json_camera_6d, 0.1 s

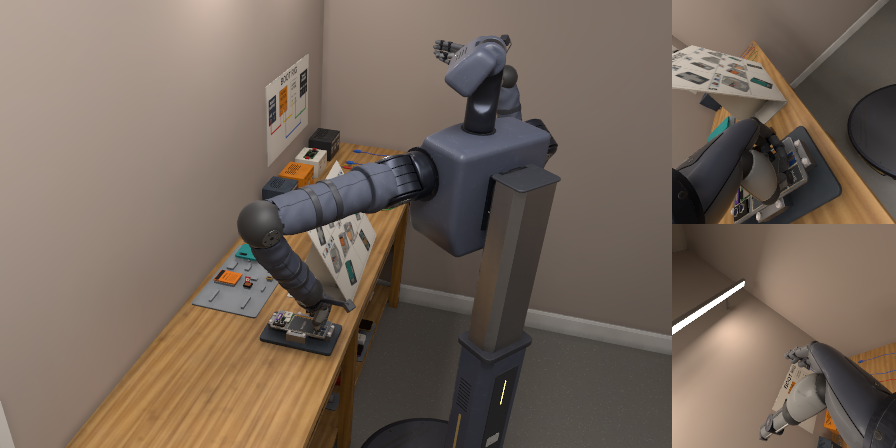R 313 -529 1950, -98 -18 1, 11 -54 84, 96, tips 15 -12 123, 21 106 124, 4 106 125, -13 107 122, -28 104 102. L -41 275 1714, -10 84 53, -30 49 -82, 0, tips 18 -40 105, 20 -51 106, 6 -44 72, -10 -40 64, -21 -39 58. Base. Camera 1135, 4 -87 -50
{"right": {"position": [0.313, -0.529, 1.950], "rotation": [0.140, -0.826, -0.546, 0.109, -0.535, 0.838], "gripper": 0.096, "thumb": [0.015, -0.012, 0.123], "index": [0.021, 0.106, 0.124], "middle": [0.004, 0.106, 0.125], "ring": [-0.013, 0.107, 0.122], "little": [-0.028, 0.104, 0.102]}, "left": {"position": [-0.041, 0.275, 1.714], "rotation": [0.949, 0.242, -0.204, -0.301, 0.487, -0.820], "gripper": 0.000, "thumb": [0.018, -0.040, 0.105], "index": [0.020, -0.051, 0.106], "middle": [0.006, -0.044, 0.072], "ring": [-0.010, -0.040, 0.064], "little": [-0.021, -0.039, 0.058]}, "base": [0.000, 0.000, 0.000]}

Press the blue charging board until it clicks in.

{"right": {"position": [0.312, -0.529, 1.950], "rotation": [0.141, -0.824, -0.548, 0.109, -0.537, 0.836], "gripper": 0.096, "thumb": [0.015, -0.012, 0.123], "index": [0.021, 0.106, 0.124], "middle": [0.004, 0.106, 0.125], "ring": [-0.013, 0.107, 0.122], "little": [-0.028, 0.104, 0.102]}, "left": {"position": [-0.041, 0.286, 1.718], "rotation": [0.949, 0.239, -0.207, -0.301, 0.487, -0.820], "gripper": 0.000, "thumb": [0.021, -0.059, 0.093], "index": [0.024, -0.034, 0.094], "middle": [0.006, -0.044, 0.069], "ring": [-0.010, -0.041, 0.061], "little": [-0.021, -0.040, 0.056]}, "base": [0.000, 0.000, 0.000]}
